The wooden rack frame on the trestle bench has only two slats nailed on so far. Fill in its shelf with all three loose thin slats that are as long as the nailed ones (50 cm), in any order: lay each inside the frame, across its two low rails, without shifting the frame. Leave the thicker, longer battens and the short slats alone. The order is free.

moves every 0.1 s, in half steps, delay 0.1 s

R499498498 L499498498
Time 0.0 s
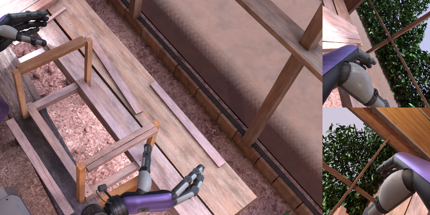C556 R559849430539501592592496461168t526482716i537682718m507683719r478684713l451681680e467919282 L423858581599504512513479403168t526518716i537318718m507317719r478316713l451319680e259913497

Li499500500m500503500
Li496500500m500534497r500518502l500504502
Li493500499m501577474r501572489l503539511
Li492500499m503593433r503602448l510593492
Li494499499m503564426r504584408l513604443
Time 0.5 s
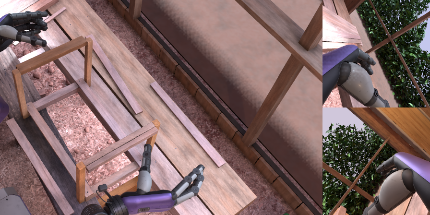C556 R559849430539501592592496461168t526482716i537682718m507683719r478684713l451681680e467919282 L423858581599504512512479403143t526519716i531318718m507380703r478370709l453347690e259913497

Lm503525449r503536421l508564421
Li499500500r501506460l502516440
Lm501501490l500499479
Lm500500493r501500497
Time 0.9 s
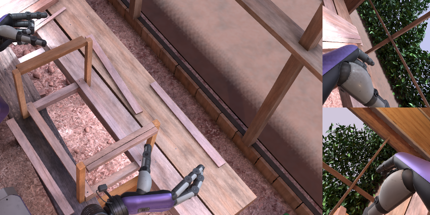C556 R559849430539501592592496461168t526482716i537682718m507683719r478684713l451681680e467919282 L423858581599504512513479403122t526519716i527317717m511424637r482430618l462434610e259913497

Ll501500497
Ll501500497
Ll501499497
Lt500499500i500504501l500498497
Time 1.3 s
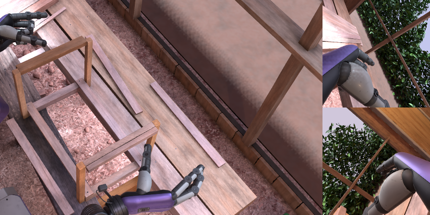C556 R559849430539501592592496461168t526482716i537682718m507683719r478684713l451681680e467919282 L423858581599504512513479403122t526519716i527317717m511424630r483430616l463434607e259913497

L503502505501502502500t500491501i500516502
L513506513503506505500t500487502i500518502
L525512522508512509500t500484501i500514501l501500500
L534514528511516512500t500487500i500512500
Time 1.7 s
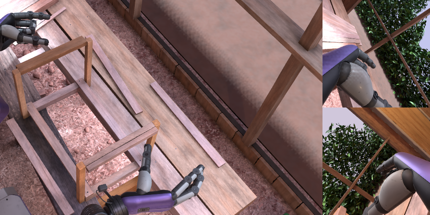C556 R559849430539501592592496461168t526482716i537682718m507683719r478684713l451681680e467919282 L425860583599506509510481402102t526508718i527335720m511424630r483430616l462432604e259912500

L537518533513518515500t500490500i500511500e487432608
L538520535511520517500t500489500i500511500e488420617
L538520535512520518500t499488500i499511500e496416614
L538518535512518518500t500489500i500511500e505414610
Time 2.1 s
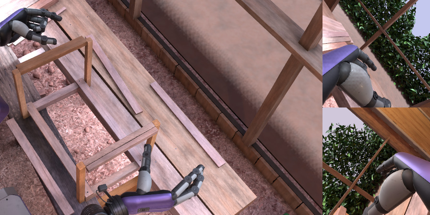C556 R559849430539501592592496461168t526482716i537682718m507683719r478684713l451681680e467919282 L435865589599516495497491400079t527492718i527349720m511424630r483430616l463432605e254899519

L537516533512518518500t500490500i500511500e512408606
L537518533512518518500t500490500i500512500e517404602
L534518532514518520500t500490500i500512497e526402598
L533518531514518520500t500490500i500512489e531404592
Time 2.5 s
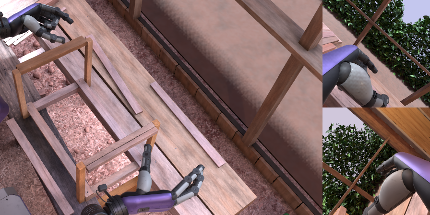C556 R559849430540501592592496461168t526482716i537682718m507683719r478684713l451681680e467919282 L445871595594528482481499402058t526478718i526365720m511424630r483430616l463432605e253879540

L529516531512516518500t500490500i501511484e539416578
L525514529512512518500t500490494i501507486e546440561
L522512526513512515500t500490488i501504491e550460548
L523514523513512515500t502491483i501503495e554476540
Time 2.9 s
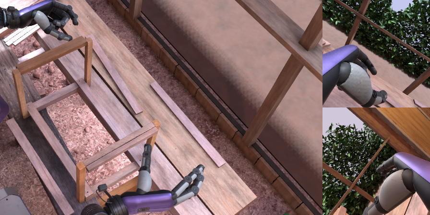C556 R559849430540501592592496460168t526482716i537682718m507683719r478684713l451681680e467919282 L453876600587541471467505406037t527465715i528379702m511424630r483430616l463432605e257859556

L524514525513512515500t501493487e560488534
L525512526514512517500t501496490i500501498e565502528
L529512524514514517500t500498499i500501499m500500499l500500499e575518524
L532516522514516517500t500497503i501505498m500500496r500499497l500499497e580526521
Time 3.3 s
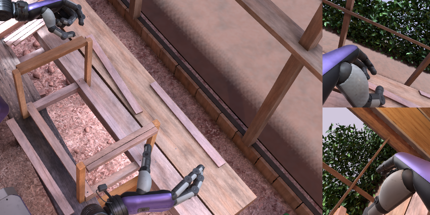C556 R559848430540501592592496460168t526482716i537682718m507683719r478684713l451681680e467919282 L458881605577553465454508412027t528456697i529381698m511424630r483430616l463432605e266850564

L531518520516516516500t500500502i500499500m500501500r499500500l501500500
L529516521516516516500t501499496i500498500m500500501r500500501l501500501
L528518520516516516500t501500495
L530520519516516516500
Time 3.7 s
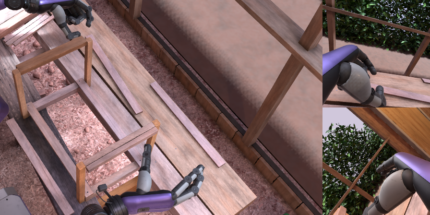C556 R559849430540501592592496461168t526482716i537682718m507683719r478684713l451681680e467919282 L465887609564565459439510421026t529455697i529381697m511424630r483430615l463432604e280852568

L527522515515514514500
L525520515516514513500
L522522514517516515500
L521522510515516514500
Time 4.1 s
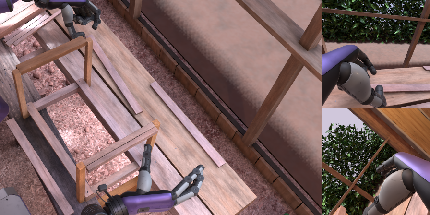C556 R559849430540501592592496461168t526482716i537682718m507683719r478684713l451681680e467919282 L470893613549576457427509432026t529455696i529381697m511424630r483430616l463432604e295855570

L519522506513514513500
L513524505513510513500
L508520504512508511500
L506518501509506506500
